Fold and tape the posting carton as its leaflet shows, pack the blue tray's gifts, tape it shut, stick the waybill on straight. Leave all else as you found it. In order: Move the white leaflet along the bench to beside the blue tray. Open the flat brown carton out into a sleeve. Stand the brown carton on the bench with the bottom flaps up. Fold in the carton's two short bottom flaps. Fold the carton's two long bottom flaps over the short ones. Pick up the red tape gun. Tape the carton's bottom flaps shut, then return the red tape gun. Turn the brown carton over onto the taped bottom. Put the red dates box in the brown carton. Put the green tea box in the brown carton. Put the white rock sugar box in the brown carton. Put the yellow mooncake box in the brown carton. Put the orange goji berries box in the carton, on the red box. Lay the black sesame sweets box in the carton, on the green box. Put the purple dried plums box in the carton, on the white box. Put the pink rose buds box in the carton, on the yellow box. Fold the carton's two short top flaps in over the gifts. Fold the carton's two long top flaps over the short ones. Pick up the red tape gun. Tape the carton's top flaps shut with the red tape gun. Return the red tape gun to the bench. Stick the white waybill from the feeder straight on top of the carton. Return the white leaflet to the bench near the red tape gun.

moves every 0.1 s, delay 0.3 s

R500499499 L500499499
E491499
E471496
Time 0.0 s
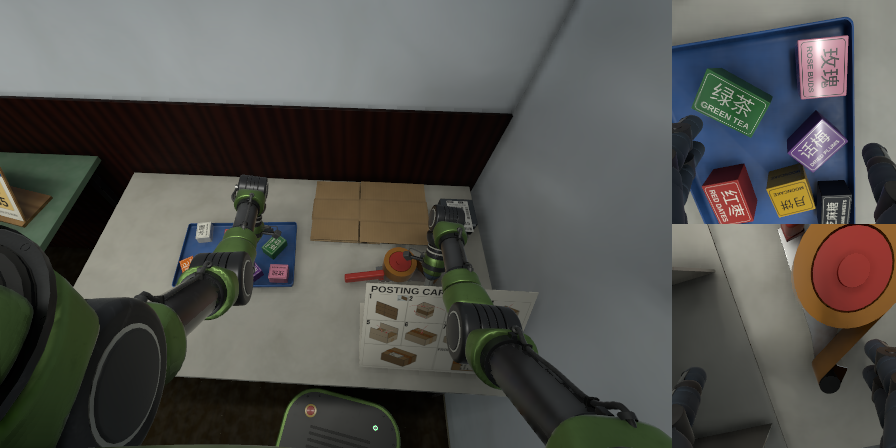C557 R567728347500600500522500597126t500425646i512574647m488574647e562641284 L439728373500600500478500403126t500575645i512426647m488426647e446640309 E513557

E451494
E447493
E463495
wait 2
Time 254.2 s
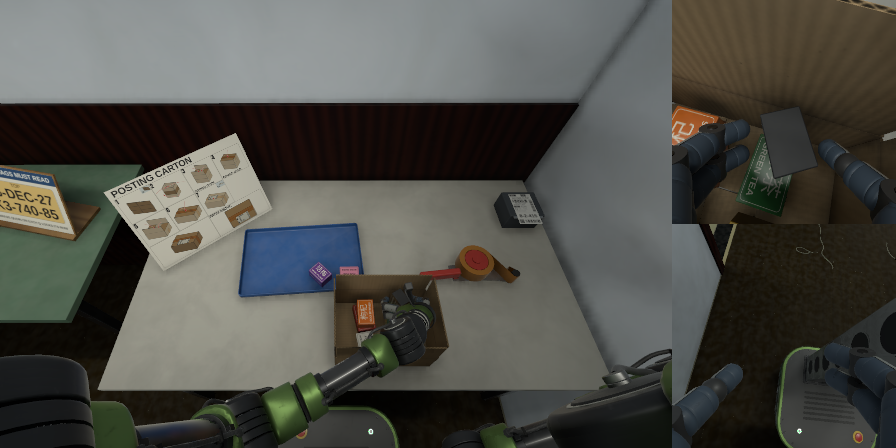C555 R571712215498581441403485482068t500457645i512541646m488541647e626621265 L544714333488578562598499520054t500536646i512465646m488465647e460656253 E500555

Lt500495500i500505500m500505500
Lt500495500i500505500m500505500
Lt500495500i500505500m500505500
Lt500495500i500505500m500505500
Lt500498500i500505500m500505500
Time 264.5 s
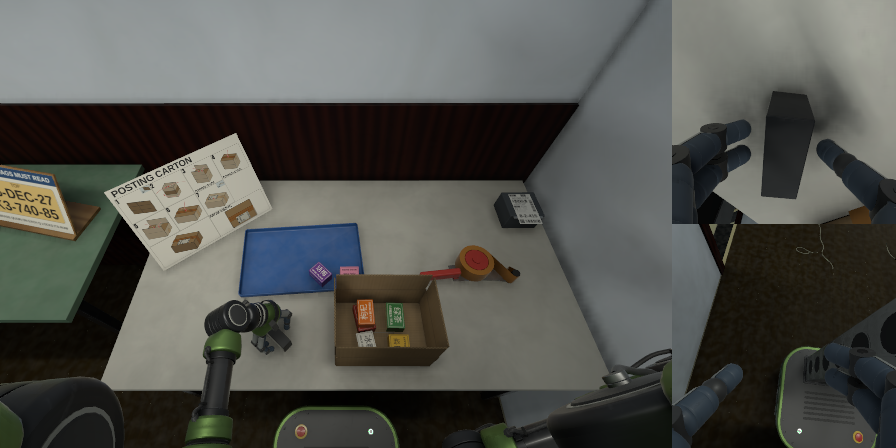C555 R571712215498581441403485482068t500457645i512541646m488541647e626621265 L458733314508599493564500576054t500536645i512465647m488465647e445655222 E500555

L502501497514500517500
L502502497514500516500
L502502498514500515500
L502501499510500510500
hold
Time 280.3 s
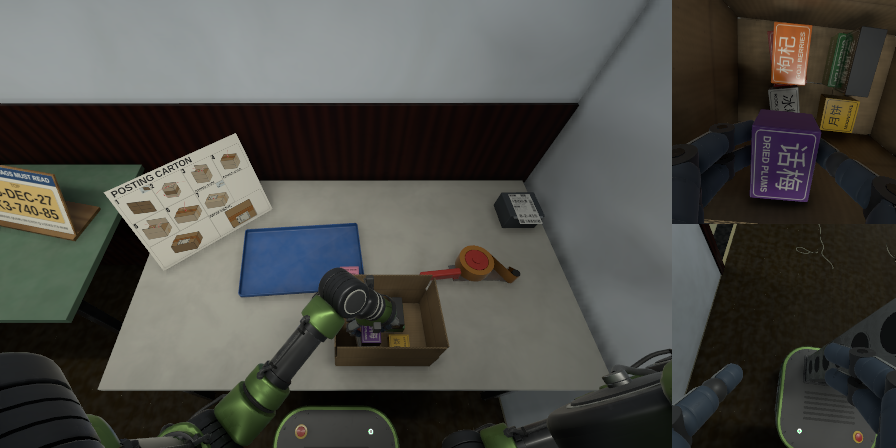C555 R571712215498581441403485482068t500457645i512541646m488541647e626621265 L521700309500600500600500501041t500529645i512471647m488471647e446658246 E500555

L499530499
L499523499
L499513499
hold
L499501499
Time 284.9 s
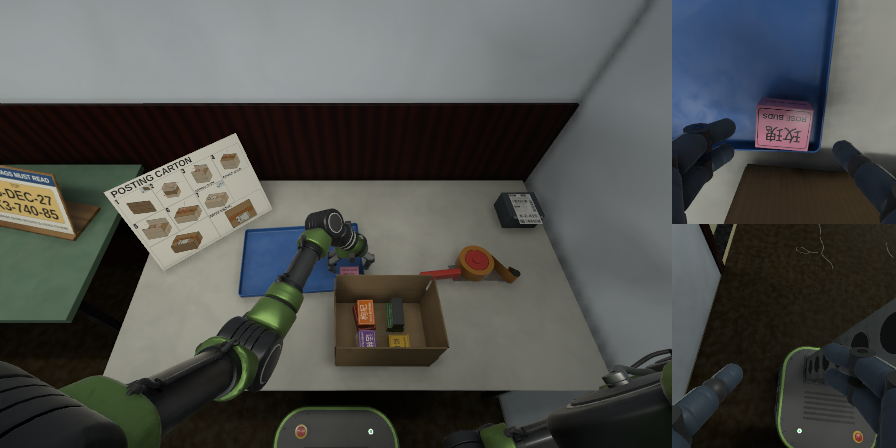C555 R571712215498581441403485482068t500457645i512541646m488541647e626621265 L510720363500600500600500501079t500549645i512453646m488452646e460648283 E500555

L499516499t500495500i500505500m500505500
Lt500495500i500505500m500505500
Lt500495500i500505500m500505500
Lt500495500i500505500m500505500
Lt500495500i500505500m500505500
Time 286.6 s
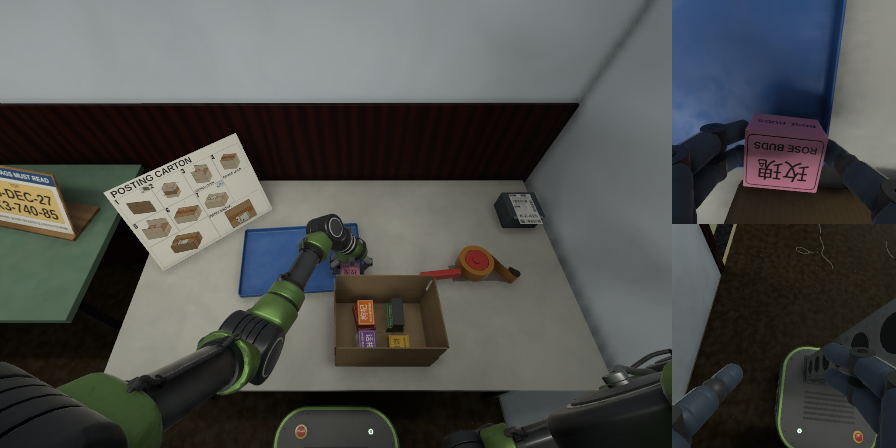C555 R571712215498581441403485482068t500457645i512541646m488541647e626621265 L511722363500600500600500501055t500537645i512465646m488465647e461647284 E500555

L526447488497503499500
L527440486499503498500
L526438483501504498500
L525440476502504499500
L525446468503504499500
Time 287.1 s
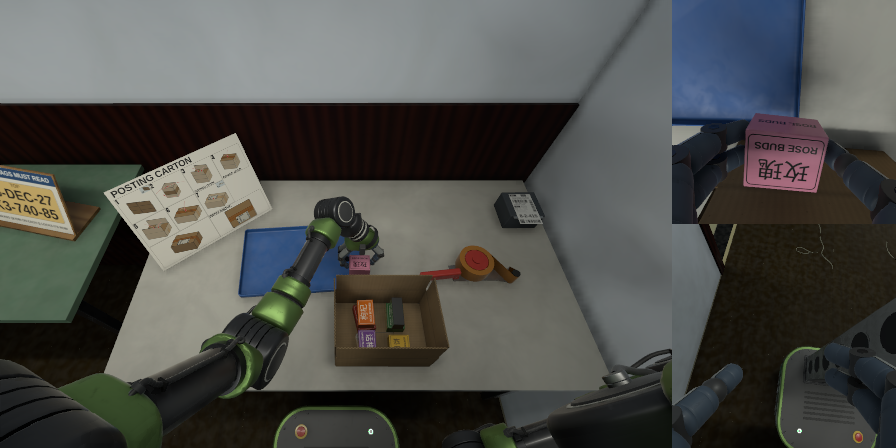C555 R571712214498581441403485482068t500457645i512541646m488541647e626621264 L519702360501600496600499499055t500537645i512465646m488465647e464647284 E500555

L525457456502502500500
L525469447
L524483439499499502500
L522494435498498502500
L520504434498497502500
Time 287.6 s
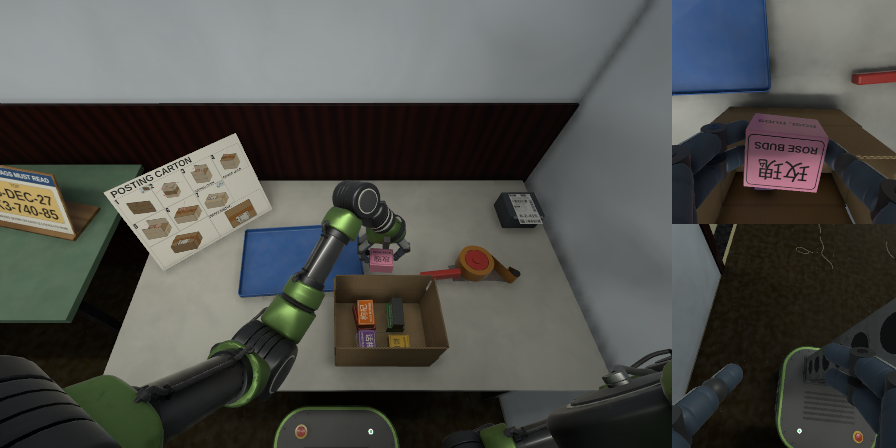C555 R571712215498581441403485482068t500457645i512541646m488541647e626621265 L530679349502600499600498494055t500537645i512465646m488465647e467648280 E500555

L518511437499496501500
L513519448500496500500
L509526461501497499500
L505537475502498499500
L503546484
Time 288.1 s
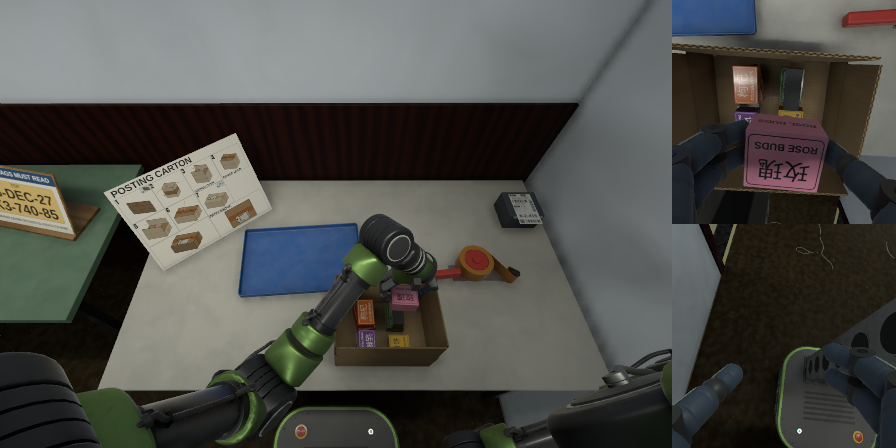C555 R571712215498581441403485482068t500457645i512541646m488541647e626621265 L540677321499600498600500497055t500537645i512465646m488465647e466653266 E500555

L501553492
L500555496
L499553499
L499548499
L498541499
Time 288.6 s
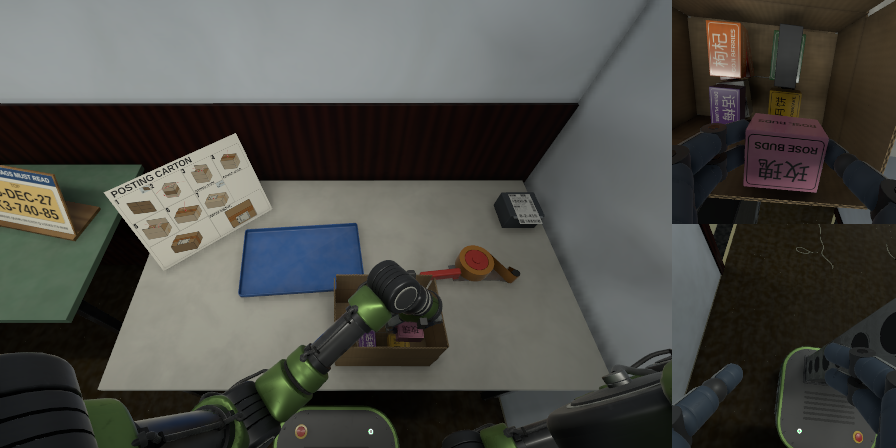C555 R571712215498581441403485482068t500457645i512541646m488541647e626621265 L543694310500600500600500501055t500537645i512465646m488465647e460656257 E500555

L499535499
L499528499
L499522499
L499513499
hold
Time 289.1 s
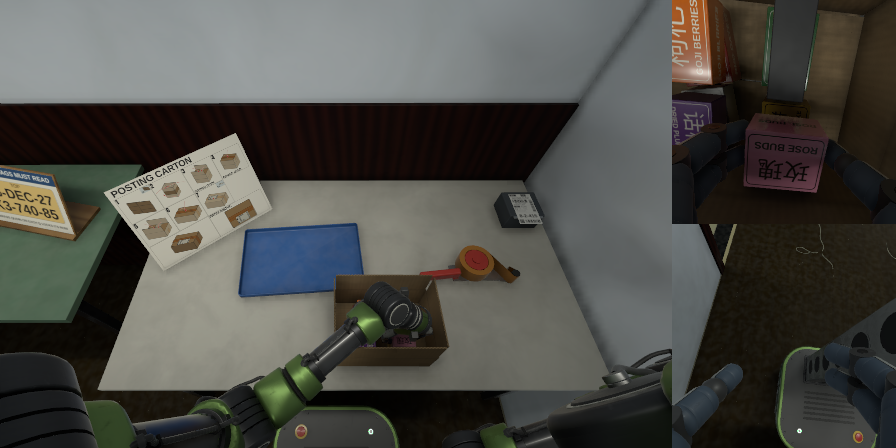C555 R571712215498581442403485482068t500457645i512541646m488541647e626621265 L543715309500600500600500500055t500537645i512465646m488465647e458656255 E500555

hold
hold
R498500499501501500500
R495502500502503499500
R489506503506508499500
R481511507511515498500
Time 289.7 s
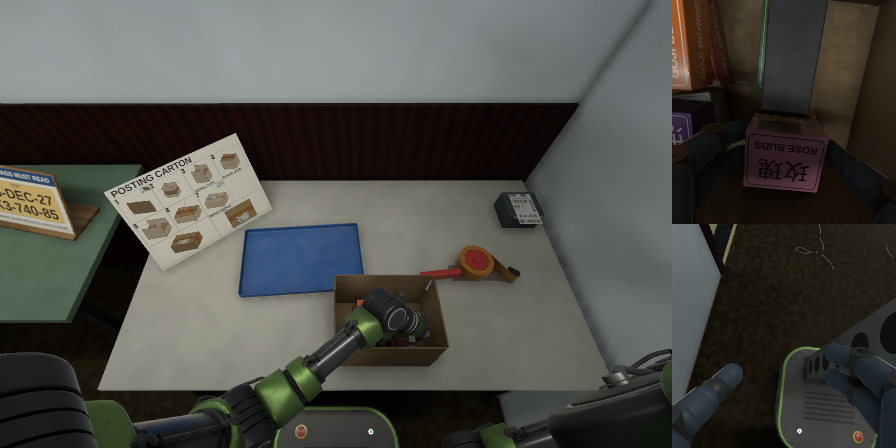C555 R571712215498581441403485482068t500457645i512541646m488541647e626621265 L543721309500600500600500500055t500537645i512465646m488465647e459656256 E500555

R473515513515522497500
R467517519520528496500
R463519527523535495500
R463518536526540494500
R465517544528546493500
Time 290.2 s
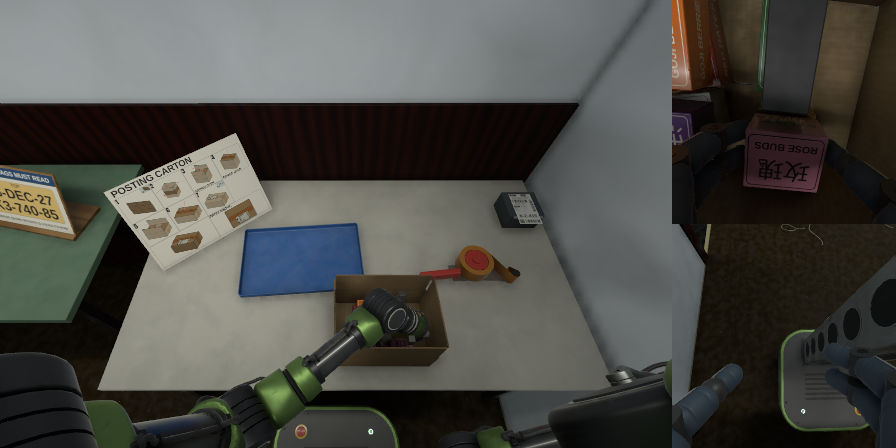C555 R564716218490589455401489500068t500457645i512541646m488541647e626625254 L543721309500600500600500500055t500537645i512465646m488465647e459656255 E500555

R470513551530550491500
R478509556530553490500
R486504558530555489500
R496499556529555489500
R503495552527554489500
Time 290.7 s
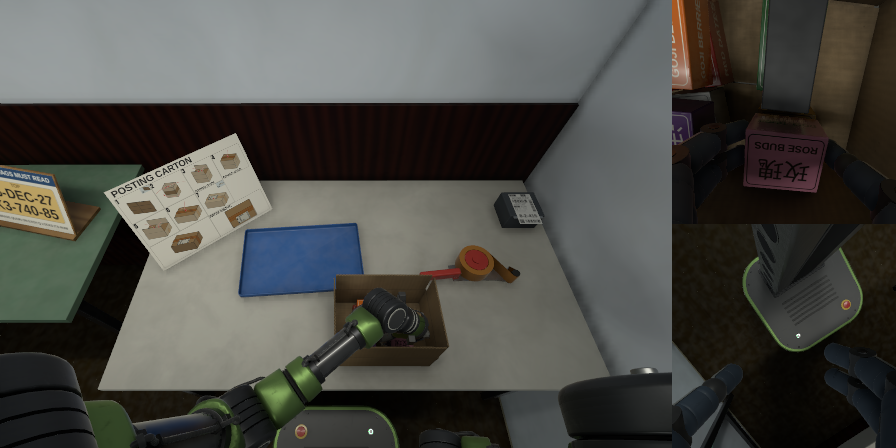C555 R549724235485599498416488552068t500457645i512541646m488541647e620631238 L543721310500600500600500500055t500537645i512465646m488465647e459656256 E500555

R510492546525552490500
R513490539523548490500
R515489530520542491500
R514490523516536492500
R513491516513529494500
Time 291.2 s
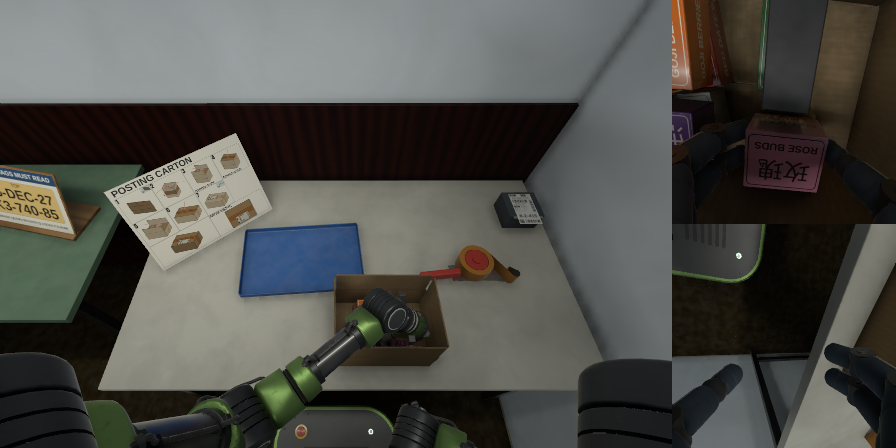C555 R549723261520590539477465591068t500457645i512541646m488541647e606639219 L543721310500600500600500500055t500537645i512465646m488465647e459656256 E500555

R509493511509521495500
R505496506506512497500
hold
R500499500
hold
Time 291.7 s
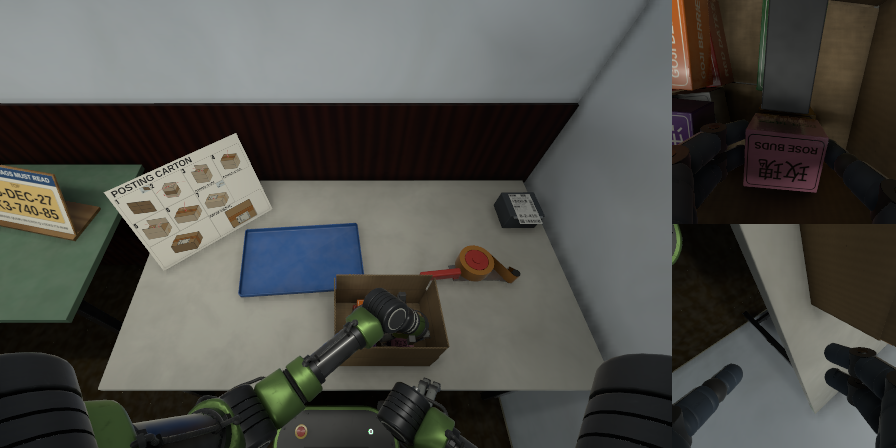C555 R556719271552576539519445581068t500457645i512541646m488541647e595643213 L544721310500600500600500500055t500537645i512465646m488465647e459656256 E500555

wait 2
L499500499t500493499i500505499m500505499
Lt500498500i500501500m500501500
Lt500501500i500499500m500499500
Lt500503500i500498500m500498500
L499498500t500504500i500497500m500497500
L499496500t500505500i500494500m500495500
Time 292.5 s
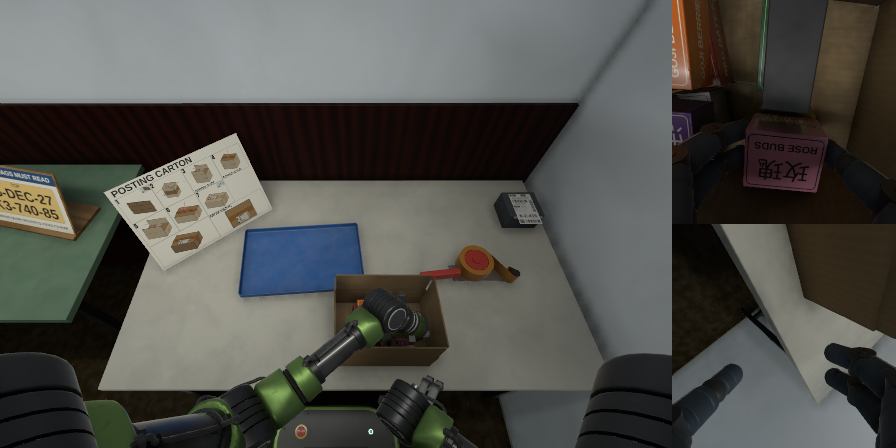C555 R557719272555574539522442579068t500457645i512541646m488541647e595643213 L544721310500600500600500500057t500538645i512464646m488464647e459656256 E500555

L499485500t500509500i500489500m500490500
L499472499m500491500
L499462499
L499457499
L499452499
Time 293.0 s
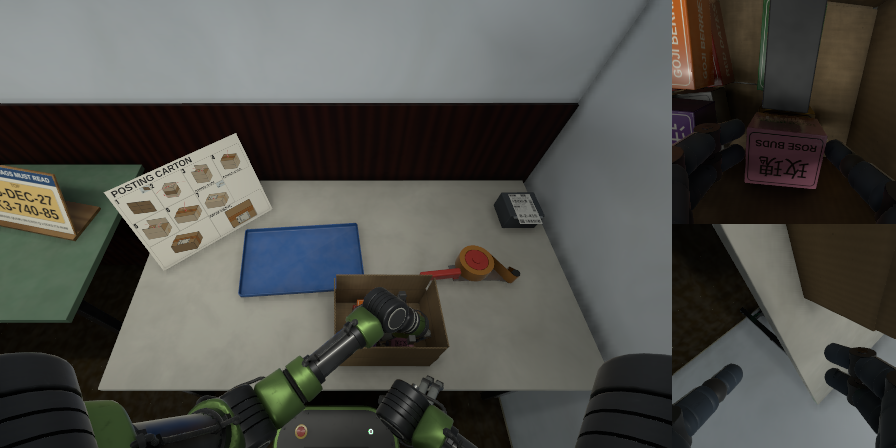C555 R557719272555574539522442579068t500457645i512541646m488541647e595643213 L544718310500600500600500500073t500546646i512456647m488456647e458656255 E500555

L499446499
L499440499
L499440499
L499457500
L499478500
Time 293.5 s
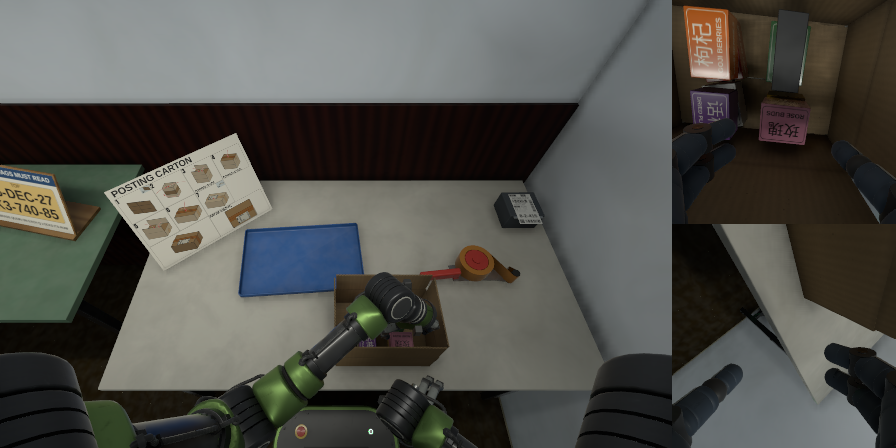C555 R557719272555574539522442579068t500457645i512541646m488541647e595643213 L544700310501600500600499500079t500549645i512452646m488452647e459656256 E500555

hold
hold
hold
R499499499 L499499499
R499495499e499495500 L499495499e500495499
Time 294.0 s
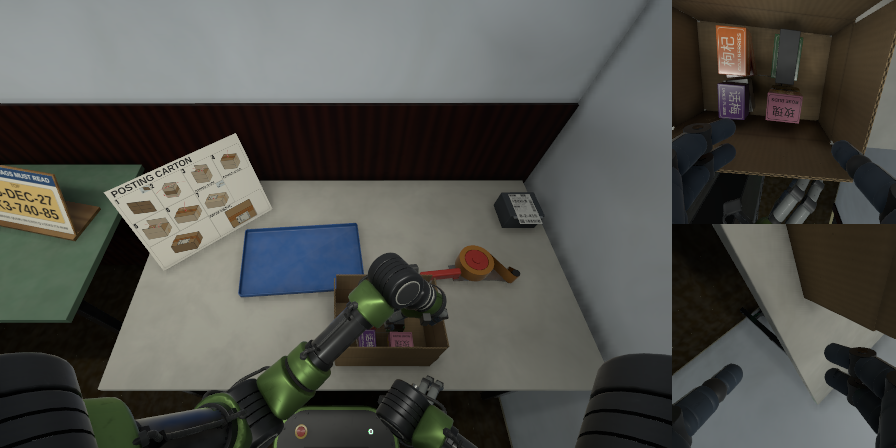C555 R557719272555574539522442579068t500457645i512541646m488541647e595643213 L543684310500600500600500500080t500549645i512452646m488452647e462655258 E500555

R499486499e499487500 L499486499e500487499
R499477499e500479499 L499477499e500479500
R499471499e500475499 L499471499e501475500
R499470499e500474499 L499470499e501474501
R499472500e500475499 L499472499e500474500
R499479500e498476500 L499479499e499475499
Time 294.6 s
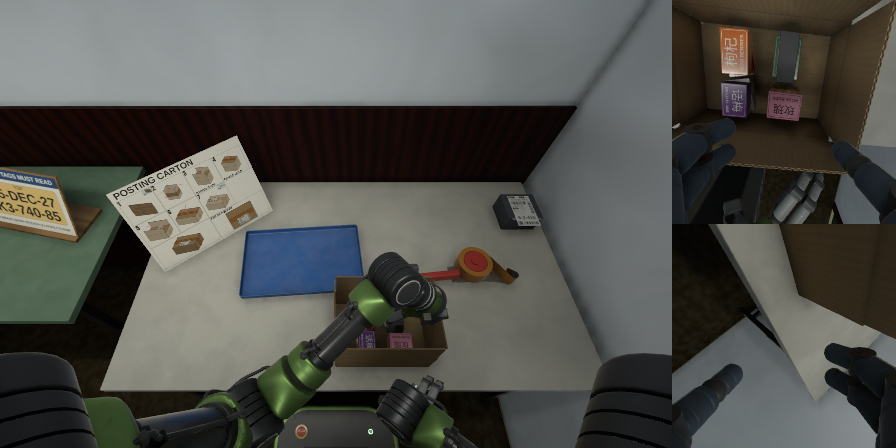C555 R557718272555574539522442579068t500457645i512541646m488541647e595643212 L543683309500600500600500500080t500549645i512452646m488452647e462655258 E500555

R499488500e498483501 L499488499e498483498
hold
R499499499
hold
hold
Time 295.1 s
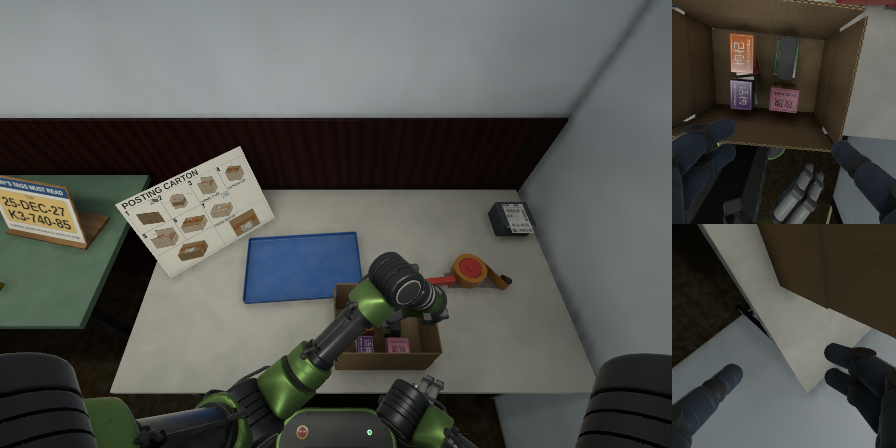C555 R557719272555574539522442579068t500457645i512541646m488541647e594643213 L543684309500600500600500501080t500549645i512452646m488452647e462655258 E500555

hold
R499493496501507504500t500492500i500509500m500509500 L493503499499499499500t500495500i500505500m500505500
R497486494501515508500t500484500i500517500m500517500 L485508500497499499500
R491475496502523514500t500477500i500522500m500523500 L471513502496499496500t500495500i500505500m500505500
R484465501502528517500t500476500i500524500m500524500 L458514504496499493500t500495500i500505500m500505500
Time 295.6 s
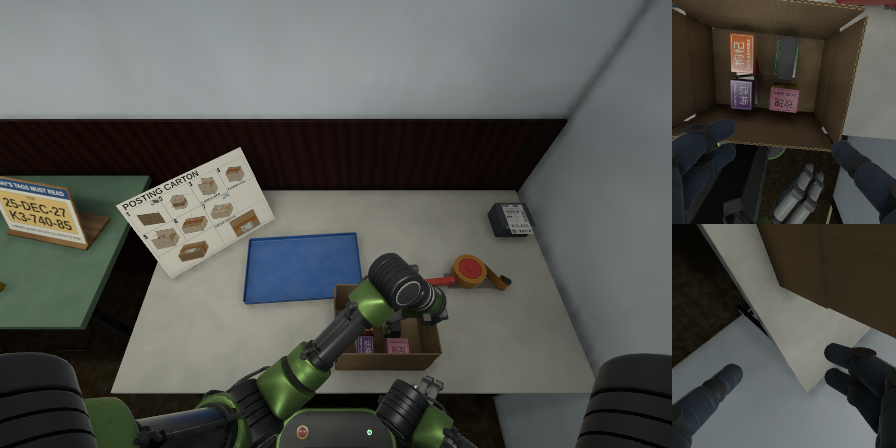C555 R557719272555574539522442579068t500457645i512541646m488541647e595643213 L543684309500600500600500500080t500549645i512452646m488452647e462655258 E500555

R477456515503529520500t500484500 L442514506497497488500t500495500i500505500m500505500
R473452530503528521500t500491500i500510500m500509500 L431512506499495484500t500495500i500505500m500505500
R477454546505526522500t500497500m500503500 L426512504502491482500t500495500i500505500m500505500
R485459557508524523500i500501500 L427511501504488481500t500495500i500505500m500505500
R497471565512522523500 L436514498505485481500t500495500i500505500m500505500
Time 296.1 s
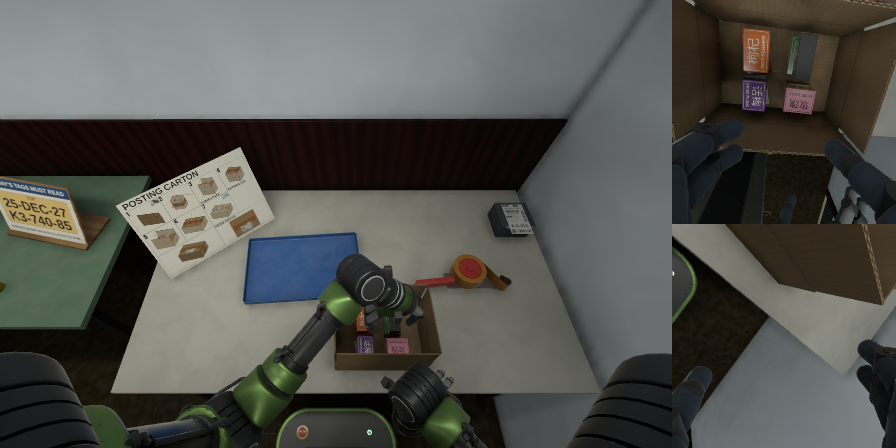C555 R550705273546586522563451561126t500427646i512572647m488573647e582643201 L527690311511599495599489504064t500541645i512460646m488460647e447658247 E500555

R508484569515521523500 L446519498506483482500t500495500i500505500m500505500
R517502570515520522500 L458526500506483485500t500495500i500505500m500505500
R521516568514518521500 L468531504506483488500t500495500i500505500m500505500
R520531564511513520500 L477535510506485491500t500495500i500505500m500505500
R516541559508509519500 L483537514507487493500t500495500i500505500m500505500
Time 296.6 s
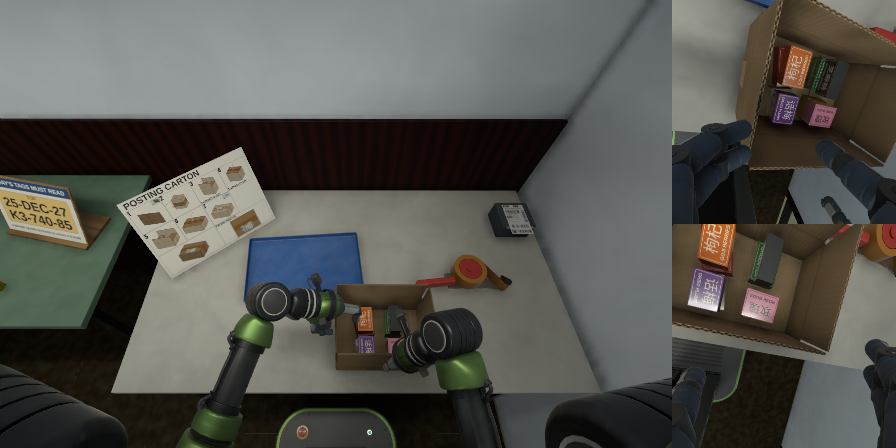C555 R547692300520595523593474526126t500425646i512574647m488574647e556651210 L499696312540591506589460521050t500533646i512467647m488467647e440654220 E500555

R509542549505505516500 L488534515507490496500t500495500i500505500m500505500
R503537537503502513500 L491527514506493498500t500495500i500505500m500505500
R500524521 L495516509t500495500i500505500m500505500
L498507503502498500500t500495500i500505500m500505500
Lt500495500i500505500m500505500
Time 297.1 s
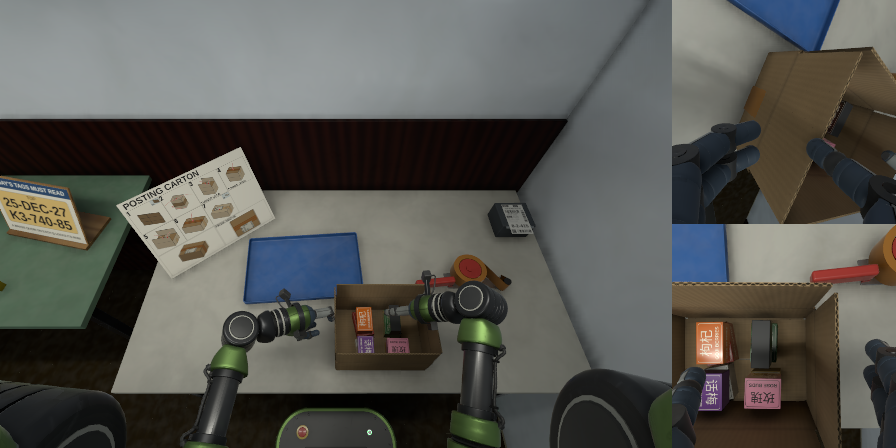C555 R553706327497594533600501508126t500425646i512574647m488574647e551656228 L490711317548584524577446534035t500526646i512474647m488474647e443653215 E500555

R499500498500500500500 Lt500495500i500505500m500505500
Lt500495500i500505500m500505500
Lt500495500i500505500m500505500
Lt500495500i500505500m500505500
R500500499 L500500500t500495500i500505500m500505500
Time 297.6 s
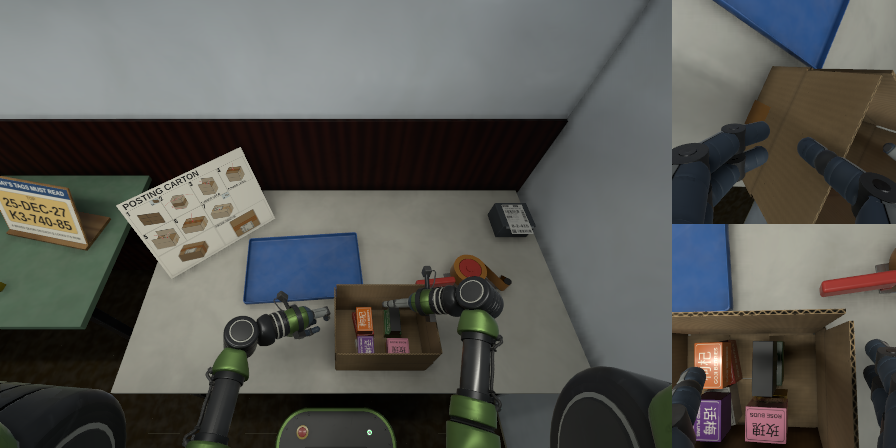C555 R553711331492594534600505508126t500425646i512574647m488574647e551657231 L489714319548583527576445534020t500518646i512481647m488481647e443653215 E500555

L501500500t500495500i500505500m500505500
Lt500495500i500505500m500505500
Lt500495500i500505500m500506500
Lt500495500i500505500m500506500
Li500505500m500505500
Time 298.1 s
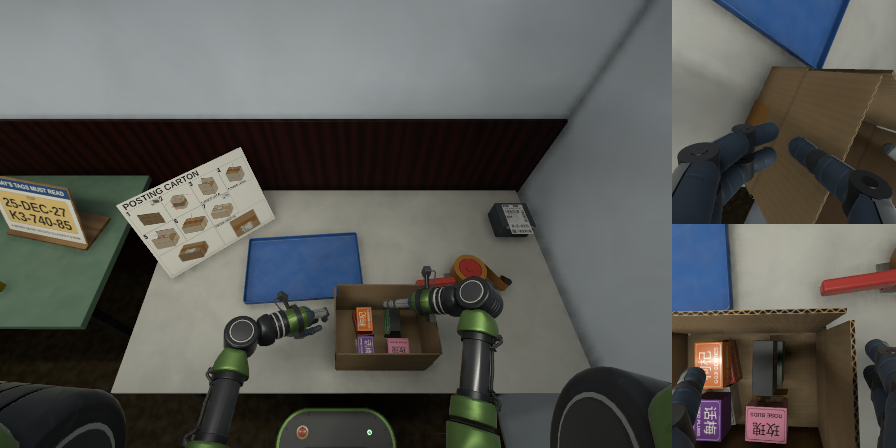C555 R553711331492594534600505508126t500425646i512574647m488574647e551657230 L489714319548584527576445534006t500511646i512488647m488488647e442653215 E500555

Lt500497499i500502499m500502499
R498499499 L506498500t500494497i500505498m500505498
R496499499 L517495501t500491496i500506497m500507497
R491498499 L527494502t500491496i500507497m500508497
R484497500 L532495502t500498499i500502499m500502499
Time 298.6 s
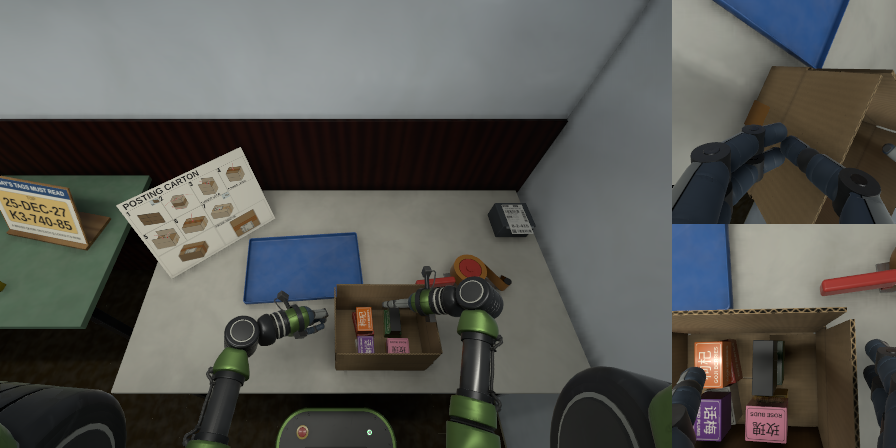C555 R553711331492594534600505508126t500425646i512574647m488574647e551657230 L489714319548584527576445534000t500506646i512494647m488494647e442653215 E500555

R482497500 L533500501t500499500i500501500
R486497500 L533504501
R492498500m500499500 L532510500t500497499i500503499m500505498
L531516500t500496498
Ri500498501m500496501 L528521499i500504498
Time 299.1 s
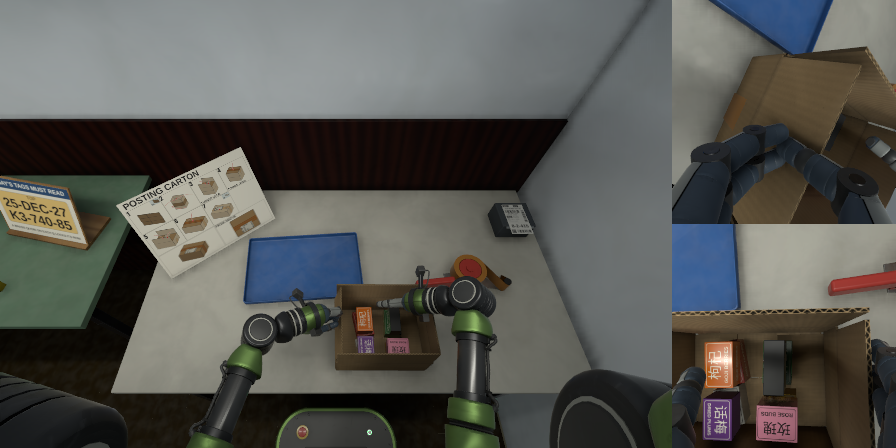C555 R548710331493594534600505508126t500425646i512574647m488575647e552657229 L500713320548584527577446534000t500503644i512495646m488494647e438654219 E500555

Ri500497501m500495501 L525524498t500495498i500505498m500506498
L520527496t500495498m500506498
Ri500496502m500495502 L515531495t500494497i500506498m500506498
Rm500495502 L510527496t500493497
Rm500494503 L505516497i500505498
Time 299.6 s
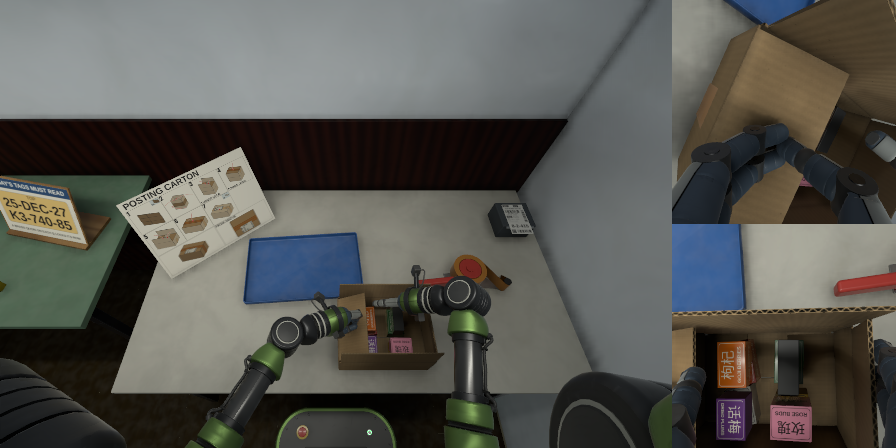C555 R546710331493594534600505508126t500425646i512576646m488576645e552657229 L514721320548584527576445534000t500503645i512495646m488496646e436656228 E500555

Ri500496501 L497497499t500499500i500501500m500501500
L487477502i500499500m500501500
Ri500496501m500494502 L475466507t500499500
L463467512t500500499m500499500
L455477515m500500499
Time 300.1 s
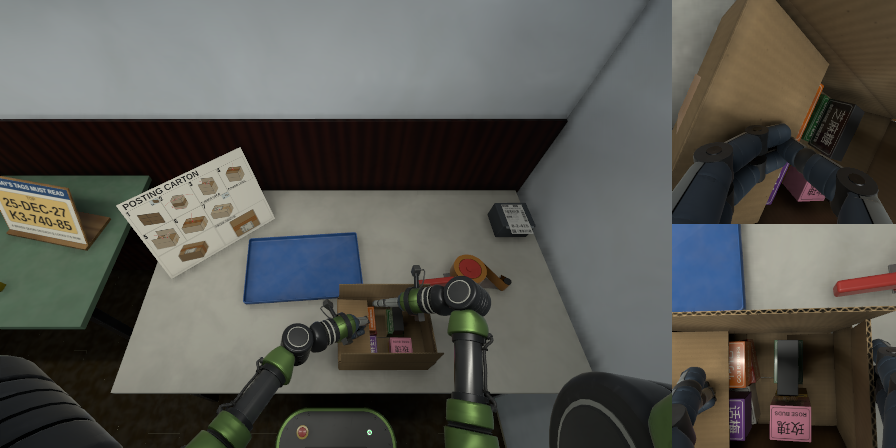C555 R546710331493594534600505508126t500425646i512574647m488575646e552657229 L516727319548584527576445534000t500504645i512496646m488497646e436656229 E500555

L451489517t500499499m500501499
Ri500498501 L457503515t500498499i500502499m500503499
L467519510
Ri500499501 L480531505
L492535501
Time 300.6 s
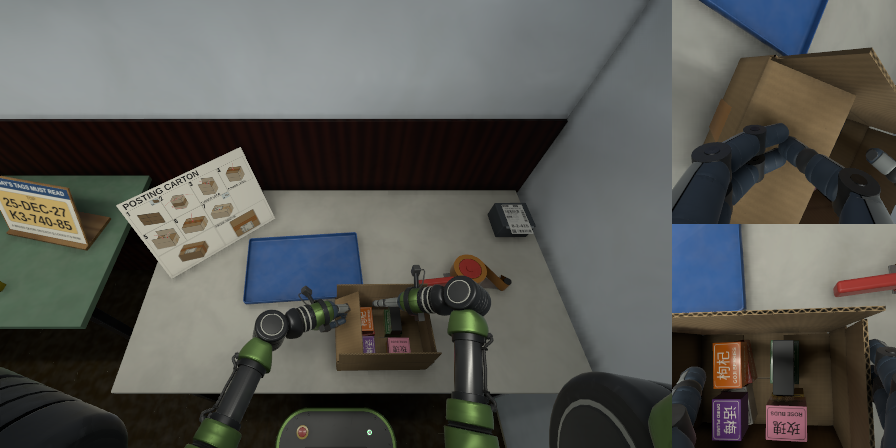C555 R546710331493594534600505508126t500425646i512573647m488573647e552657229 L499717325548583527576445534000t500504645i512495646m488496646e441656224 E500555

L501530500
Ri500499500m500497501 L508521499
R493501499500500502500 L509512499
R483502499500500506500
R475506498500500509500i500499500m500497502
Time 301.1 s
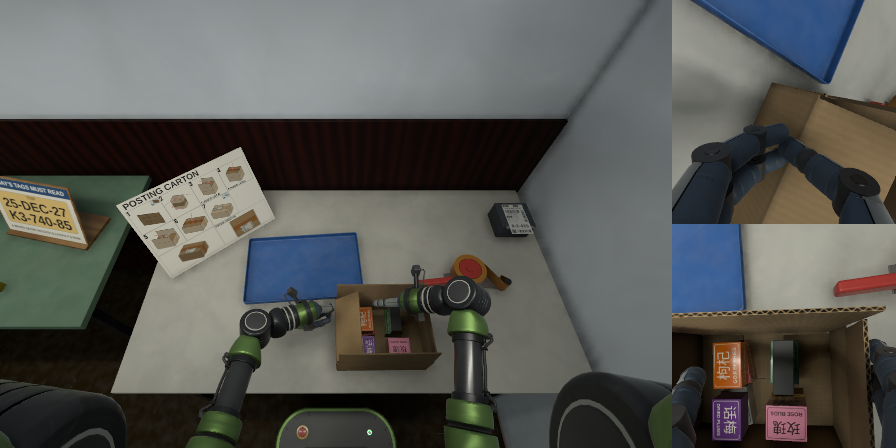C555 R546710331493594534600505508126t500425646i512573647m488573647e552657229 L493728327548583527576445534000t500504645i512495646m488496646e443657228 E500555

R473510498500500512500 L500500499t500497499i500503499m500503499
R476514498500500512500m500493503 L498498499
R481515499500500512500i500498501 L494494499t500498500i500502500m500502500
R488513499500500509500i500499501m500491504 L489487499501501499500
R493508500i500501500m500491504 L485480497501501498500t500499499m500501499
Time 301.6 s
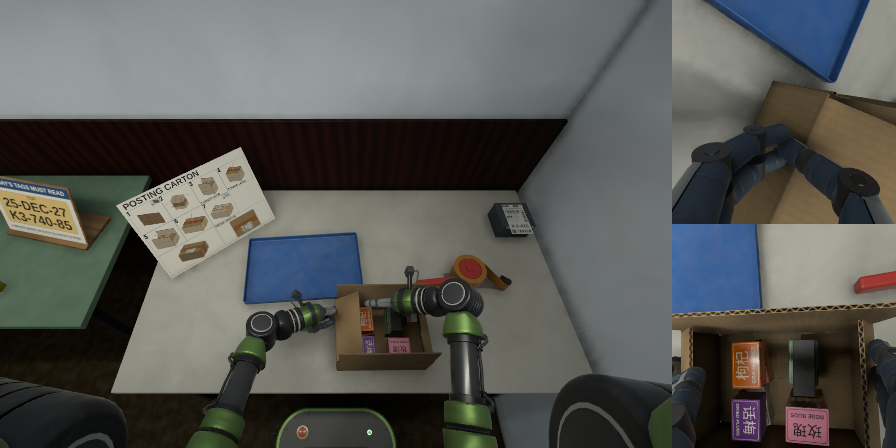C555 R538712331484593534599515508126t500425646i512574646m488578645e553657228 L495732327548584527576445534000t500504644i512495646m488496646e442657230 E500555

R496507499500500500500m500490504 L488474494503502496500t500499500i500501500
R495513499500500494500 L495471490504503493500
R494519499501500490500m500490503 L507466484508503491500t500498499i500501499m500502499
R494524499501500487500 L519457479512501489500t500499499i500501499m500502500
R495524499500500486500 L528452472515500490500
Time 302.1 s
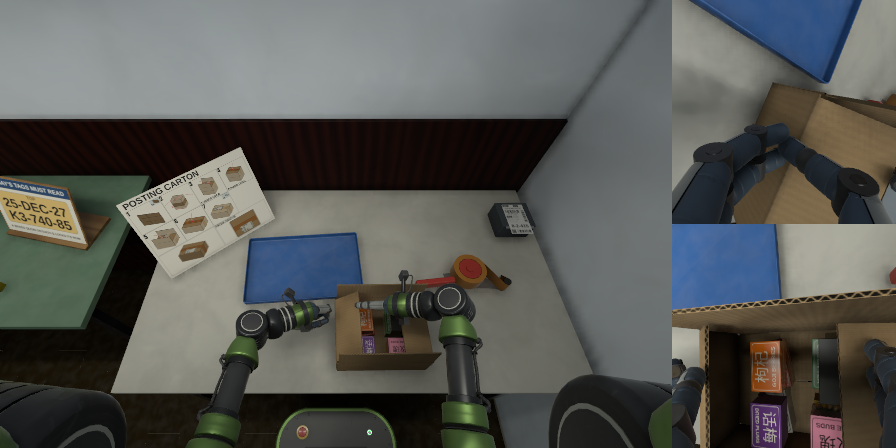C555 R534716331477591534597522508126t500425646i512573647m488576646e553657229 L491725327550582527575443533000t500504645i512495647m488496646e443656226 E500555

R495525499500500486500t500501500m500492502 L533451465515499491500t500498499i500502499
R495521500500500489500m500493502 L535456458514501493500m500502499
R497513500500500493500m500494502 L534464451511503494500
Rt500501500 L532476445509505496500
Rm500494502 L530490441506507497500
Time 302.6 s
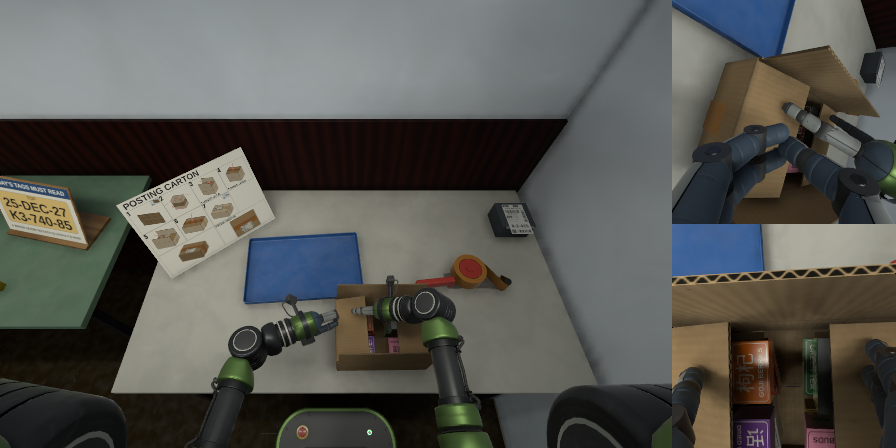C555 R532725331495594534600502508126t500424645i512574647m488572647e556657229 L500706317561568540567429520000t500504645i512495646m488496647e439652212 E500555

R499503499m500495502 L525508443504508499500
L520527451503508501500
L514539467503506501500
Rm500495502 L509540487503501500500
Rt500499500m500495502 L505530500502498499500
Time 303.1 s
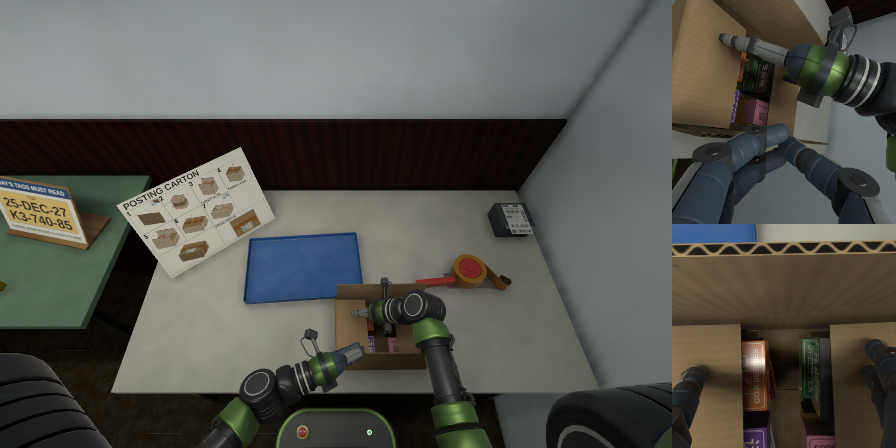C555 R532727331501594534600496508126t500426645i512574647m488573647e557657230 L515698291568559542564423504000t500504645i512495646m488496646e410644211 E500555

L503517503
L501506502
Rt500499500m500496502
hold
Rm500497501
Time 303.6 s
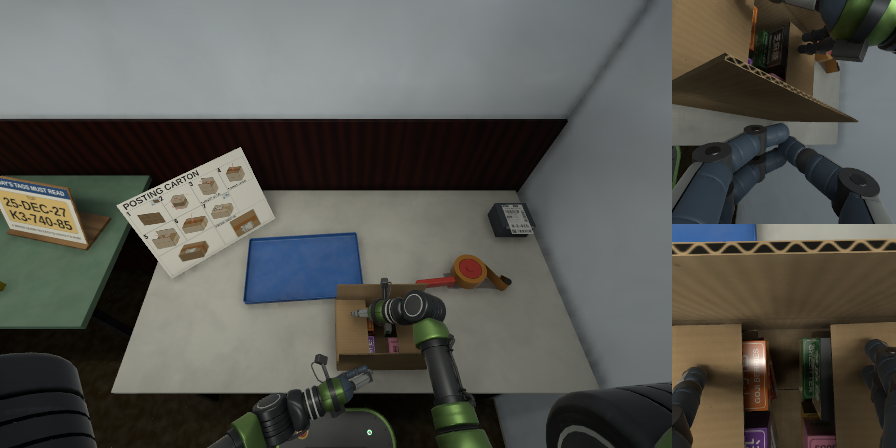C555 R532728331501594534600496508126t500426646i512574647m488573647e556657229 L518712286569558543564423501000t500504645i512495646m488496646e410647218 E500555

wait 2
Rt500498499m500497501
Rm500498501
L500499505
L501496516
L501496526
Rm500498500 L500499531
